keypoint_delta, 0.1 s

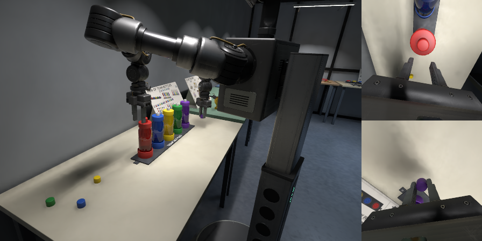R 174 452 1349, -1 100 0, 61 1 -79, 26. L -177 319 867, 0 100 0, 83 -1 -56, 43. Base. Camera 537, 2 34 94, 100 -4 0

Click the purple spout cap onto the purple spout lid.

R468441494509501490496500508 L471530441503500504497500495 B500500500
